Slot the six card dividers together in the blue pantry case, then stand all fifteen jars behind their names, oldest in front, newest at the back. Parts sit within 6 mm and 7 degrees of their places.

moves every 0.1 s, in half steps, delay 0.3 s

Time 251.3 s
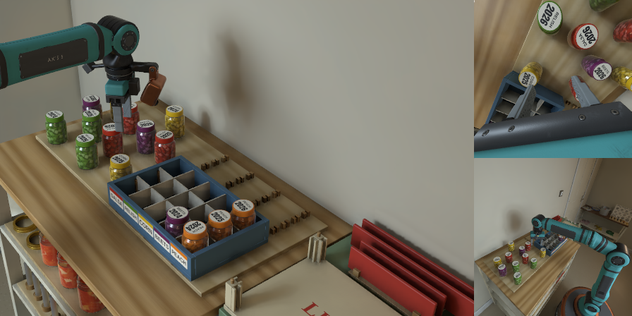C532 R427696608501600500511500599069

R432498627
R432498627
R432500627
R432506627
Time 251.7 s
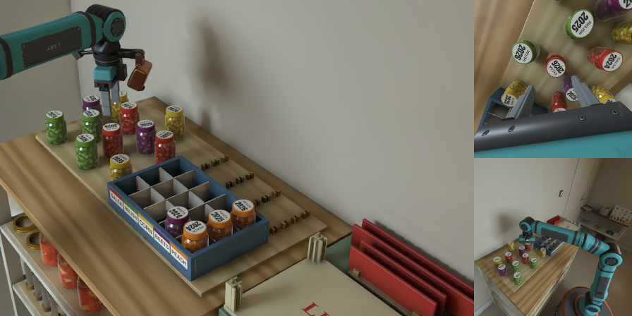C532 R417696626500600500511500599069

R432514627
R434528622
R437540616
R446544595
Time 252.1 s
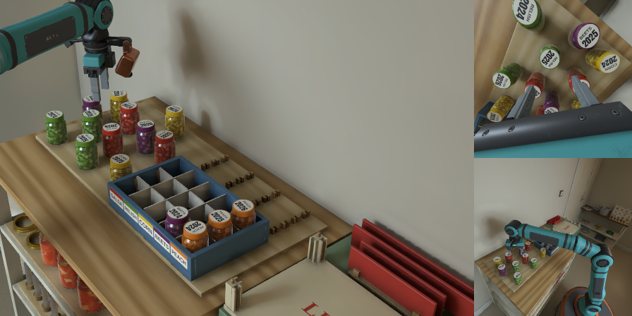C532 R405696650500600500511500599069

R460542571
R475528541
hold
hold
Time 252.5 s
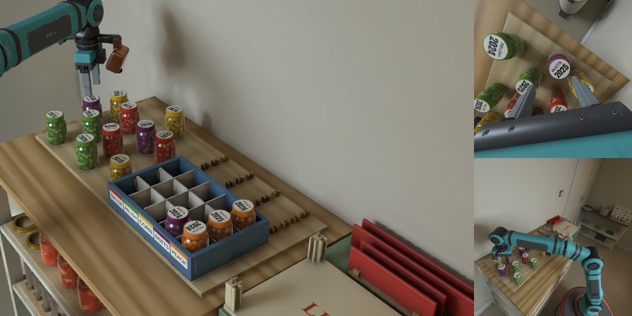C532 R396703669500600500511500599069

hold
hold
hold
hold
R500496496
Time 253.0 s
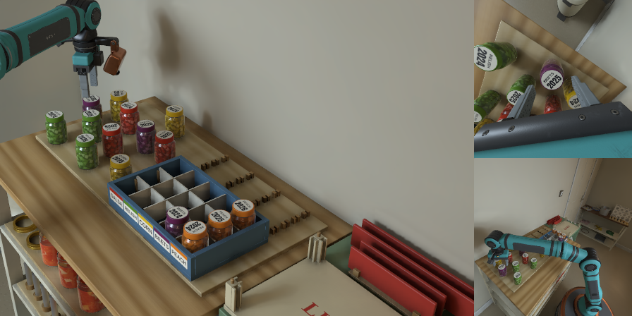C532 R394706672500600500511500599069

R499496494
hold
R500496496
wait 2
R500512496
R500526496
R500542496
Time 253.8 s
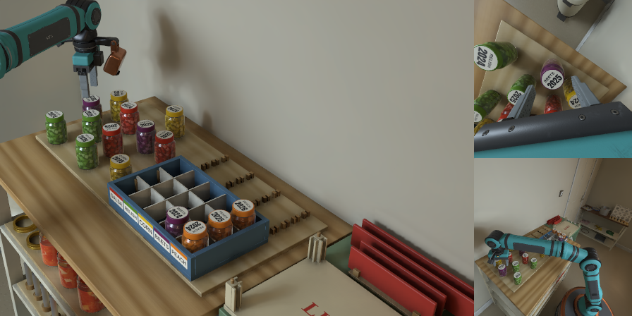C532 R394706672500600500511500599069

R498548496
R498542498
R498528498
R500514498
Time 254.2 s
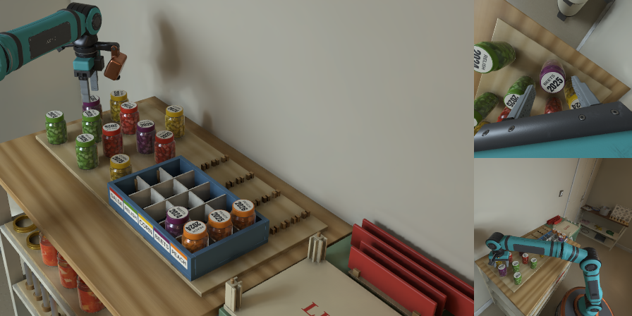C532 R394711672500600500511500599069

hold
hold
R498498496500500500460
R498498496500500500460
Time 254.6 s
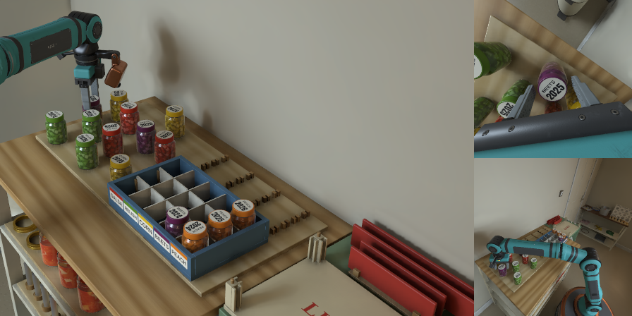C532 R394716672500600500511500599069

R498496498500500500460
R500496498500500500490
R500496498500500500490
R500496498500500500490
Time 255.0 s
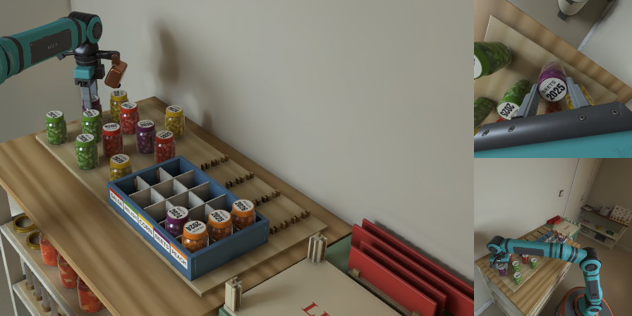C532 R394716672500600500511500599049

hold
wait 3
R500474498
R500448496
R503408490
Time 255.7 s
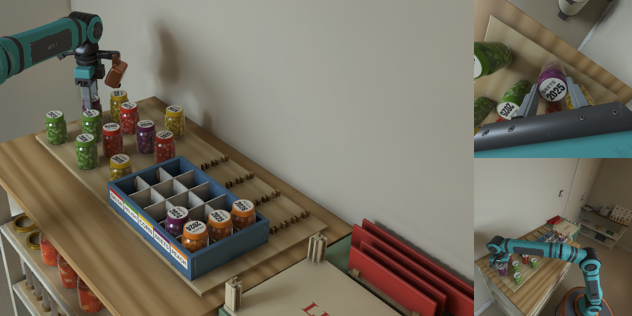C532 R394716672500600500511500599049

R508378479
R522370461
R537380439
R555414415
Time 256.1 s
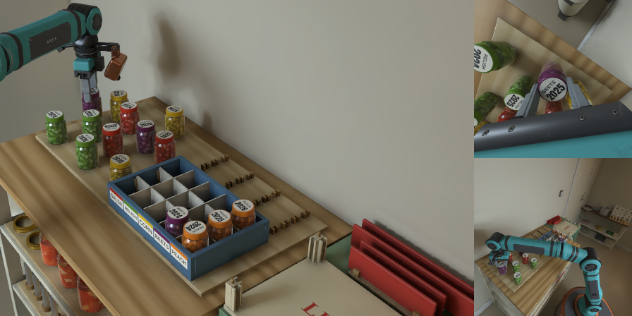C532 R394707671500600500511500599049

R566446396
R573472383
R576488376
R578492376
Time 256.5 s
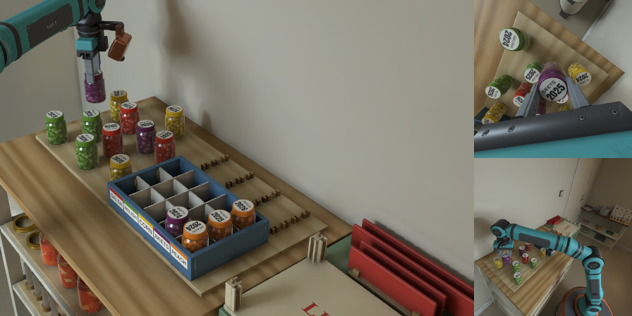C532 R401690662500600500511500599049

R578494376
R578496376
R578496374
R578496374
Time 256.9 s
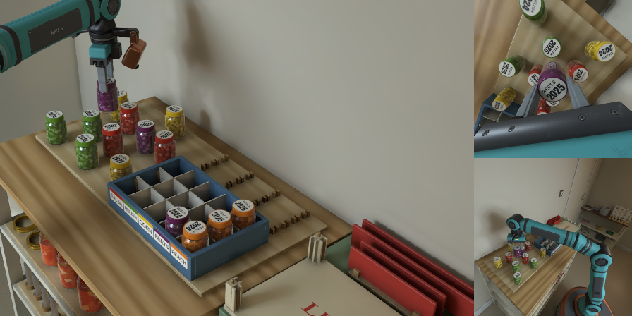C532 R412688645500600500511500599049

R578496374
R580494374
R580496374
R580494374
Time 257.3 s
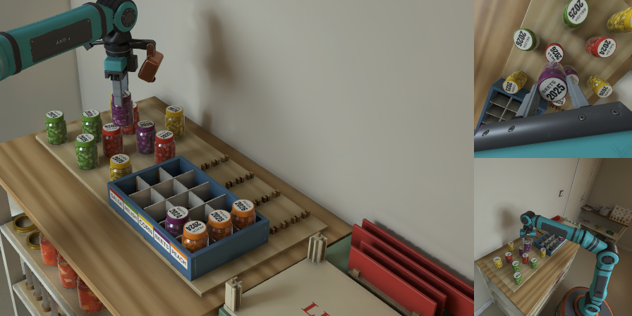C532 R426688622499600500511500599049

R578496374
R578496376
R578496376
R578496376
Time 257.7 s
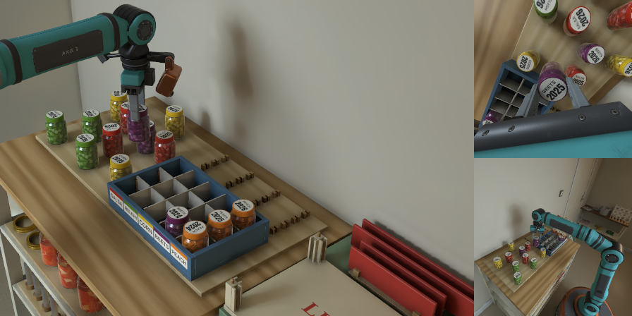C532 R440688602500600500511500599049

R580496374
R580496374
R580496374
R580496376
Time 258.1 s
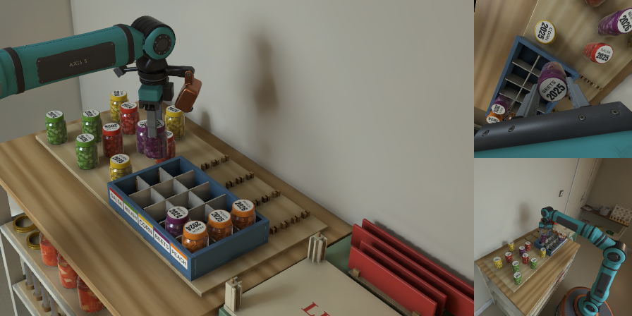C532 R452688583500600500511500599049

R580496376
R580496376
R577496378
R566496394
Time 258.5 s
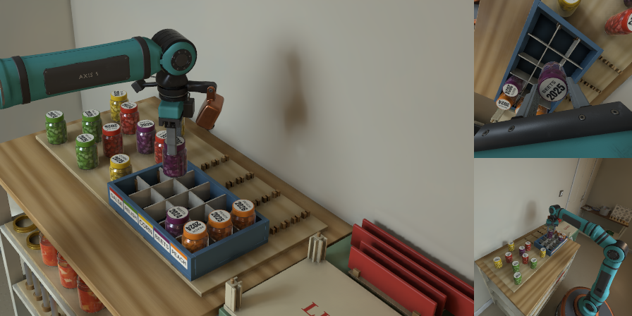C532 R466688562500600500511500599049

R551496418
R532496448
hold
hold
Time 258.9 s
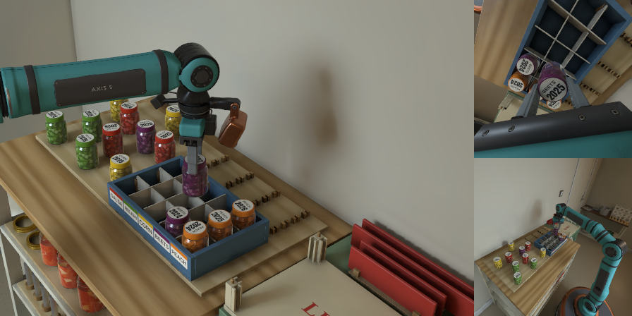C532 R478688544500600500511500599049

hold
hold
hold
hold
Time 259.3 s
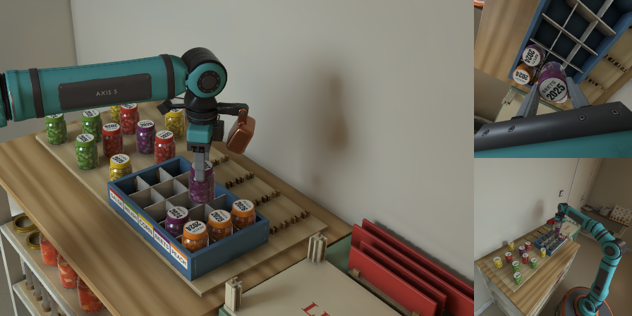C532 R481688539500600500511500599049

hold
R498496502
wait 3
R498516498
R498538498
R498564498
R498578498
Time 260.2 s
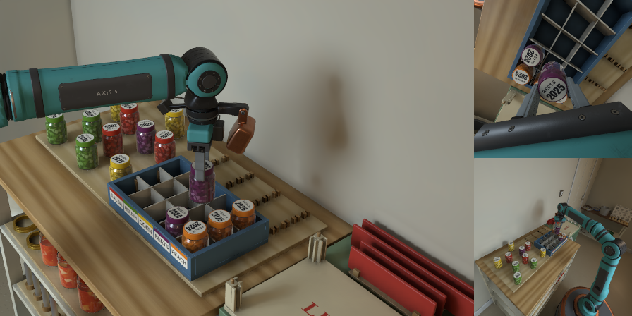C532 R481688540500600500511500599049

R496584498
R496580500
R498568500
R498554500
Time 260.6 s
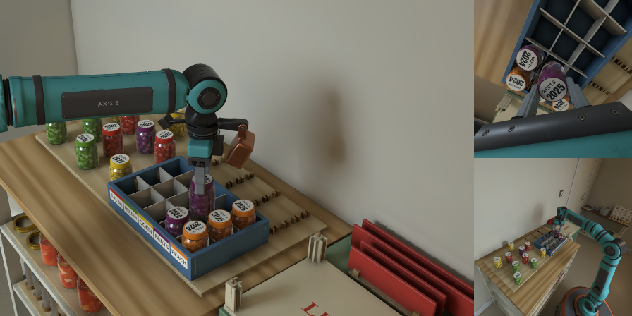C532 R481699539500600500511500599049

R498536498
R498524498500500500519
R498512498
hold
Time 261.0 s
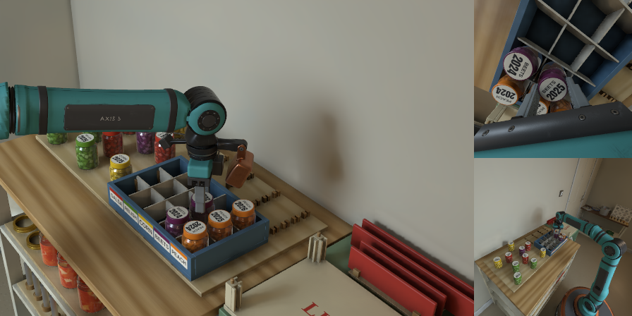C532 R481711539500600500511500599049

hold
hold
R498498500
hold
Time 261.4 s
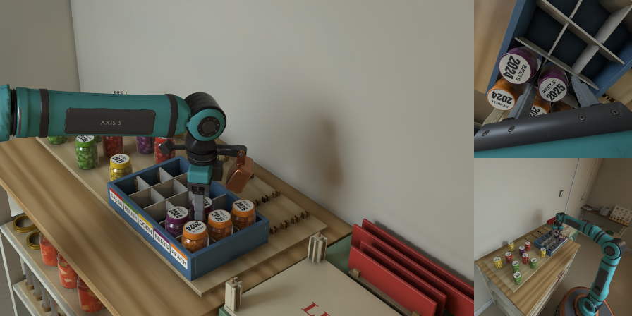C532 R481713539500600500511500599068

hold
R498476500
R498450500
R495416507
R488396519
R476404551
R461426583
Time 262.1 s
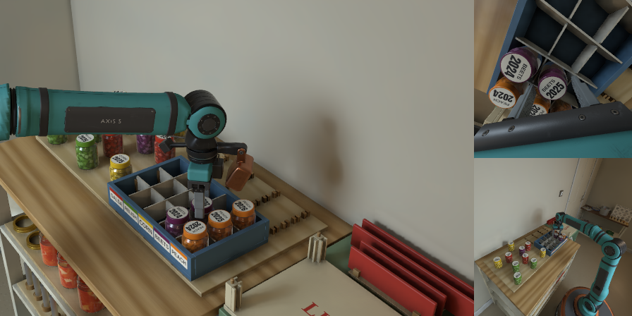C532 R481711539500600500511500599068

R450458606
R445478619
R444490623
R442496623502500500500
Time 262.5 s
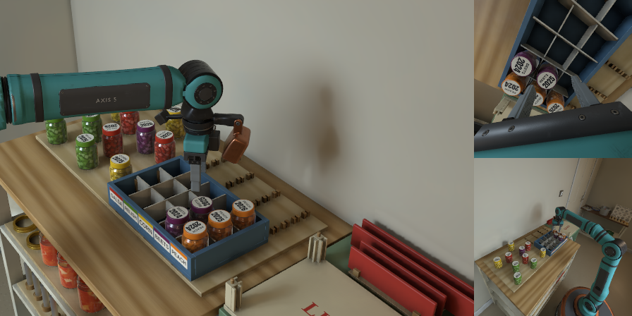C532 R478696546500600500511500599068

R442498623
R442498623
R442498625
R442498625
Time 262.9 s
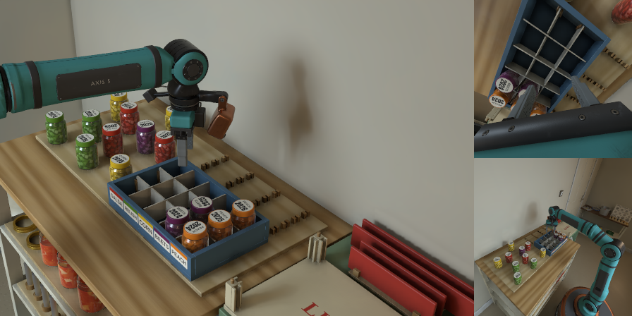C532 R469693566500600499511501599068

R442498623
R442498623
R442502623
R444506623
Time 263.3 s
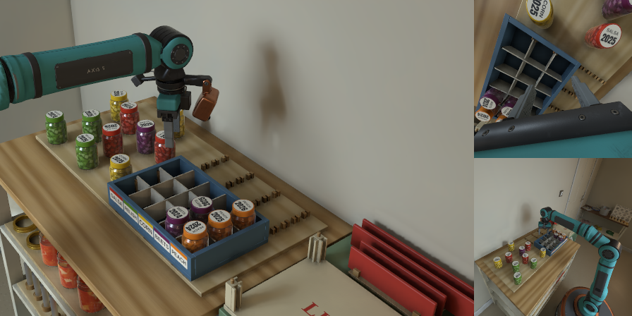C532 R460694586500600500511500599068

R443514621
R445524619
R447538617
R448548609
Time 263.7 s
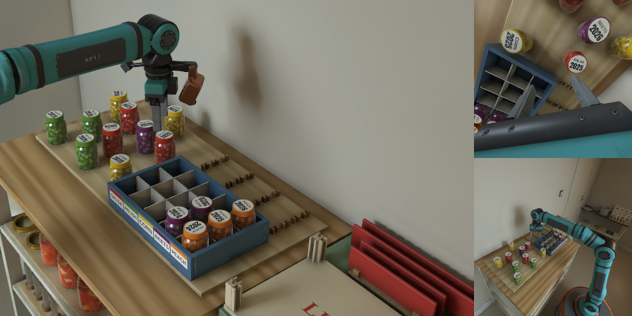C532 R452694604500600500511500599068

R456552590
R467544566
R480528538
R490514517
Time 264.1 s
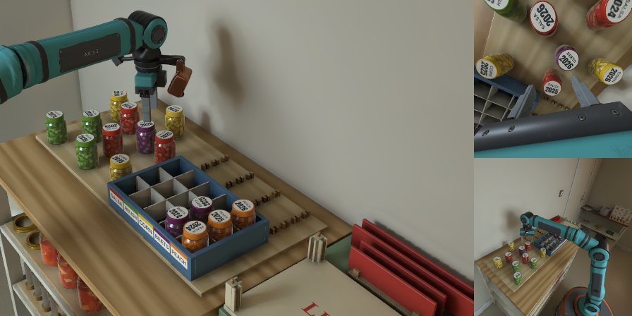C532 R442700626500600500511500599068

hold
hold
hold
hold
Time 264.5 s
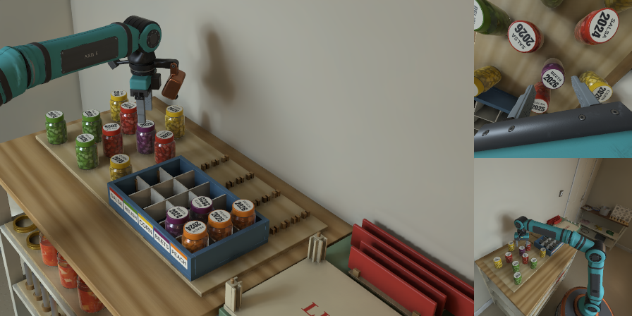C532 R438706635500600500511500599068

hold
hold
R500496496
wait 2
R500510496
R498526496
R498540496
R498546496
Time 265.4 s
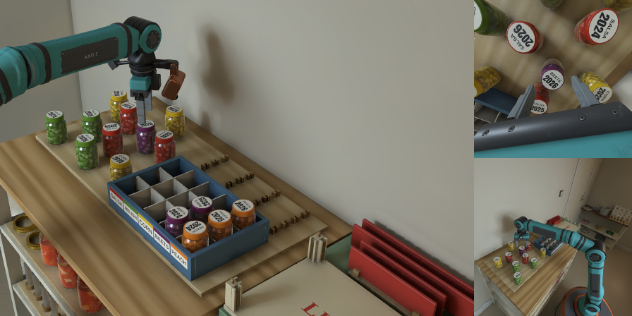C532 R438706635500600500511500599068

R500540496
R500528496
R500514498
hold
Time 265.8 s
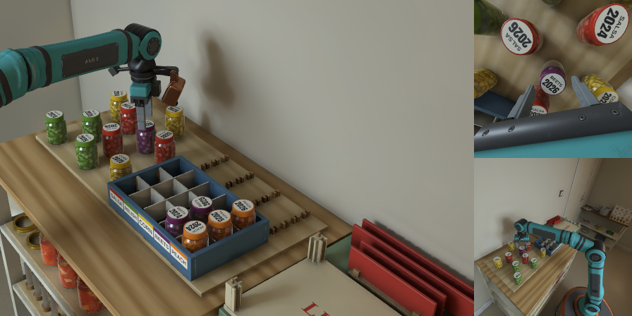C532 R438712635500600500511500599068

R498500498
R498498498500500500460
R498498496500500500460
R500496498500500500460
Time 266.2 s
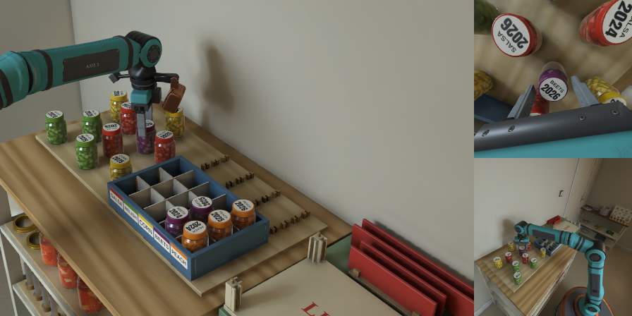C532 R438716635500600500511500599068

R500496498500500500490
R500496498500500500490
R500498496500500500490
hold
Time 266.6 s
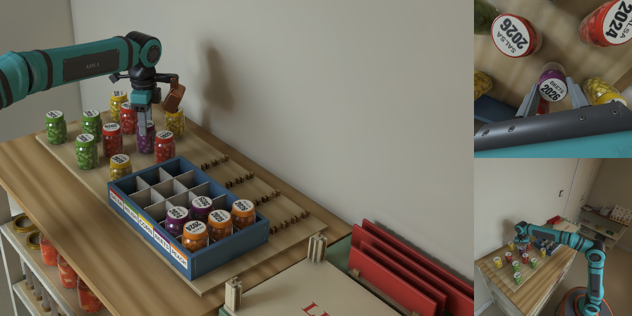C532 R438716635500600500511500599049

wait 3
R500474498
R500450498
R498410498
R499382494
R508372483
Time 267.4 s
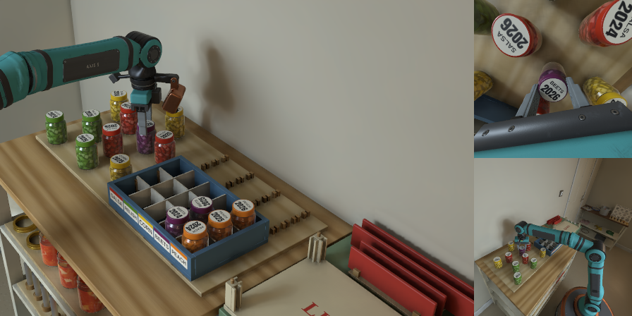C532 R438716635500600500511500599049

R520380463
R539412435
R556444409
R568470390
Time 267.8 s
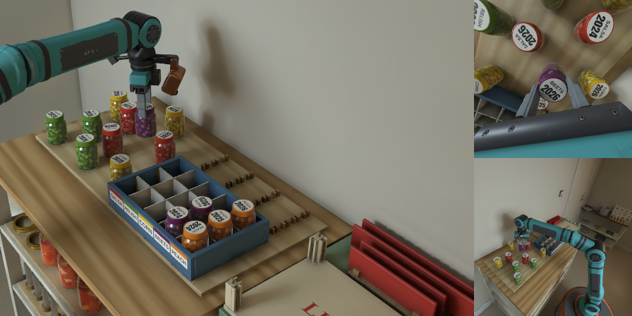C532 R439700634500600500511500599049

R573486383
R575492381
R575496381
R575494379
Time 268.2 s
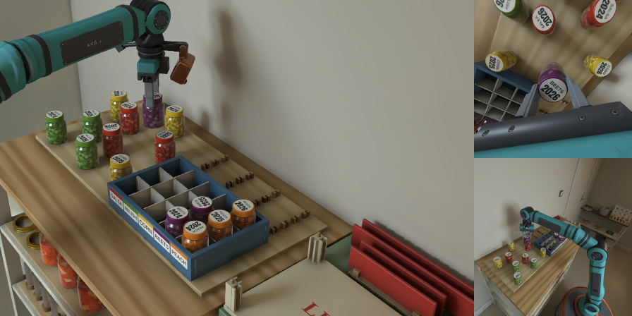C532 R447689622500600500511500599049

R575496379
R575496379
R575496379
R575496379
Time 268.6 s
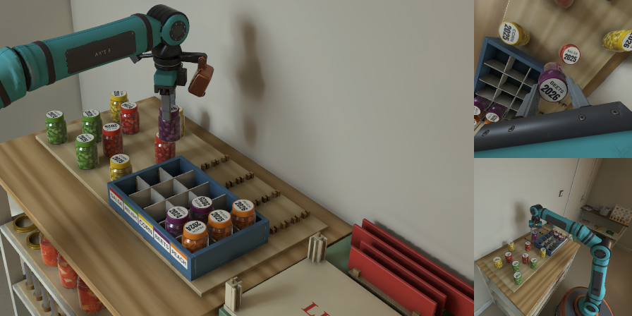C532 R457688606500600500511500599049

R575496379
R575496379
R575496381
R575496381
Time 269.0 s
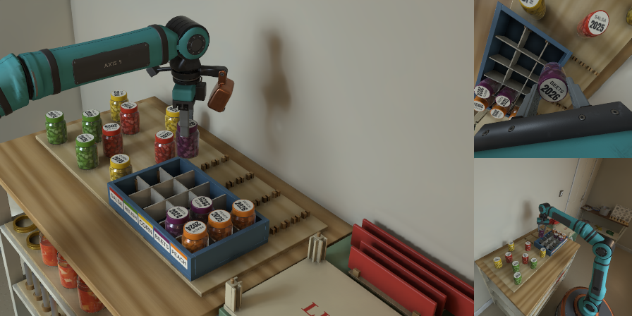C532 R471688584500600500511500599049

R573496383
R563496398
R549496420
R531496450
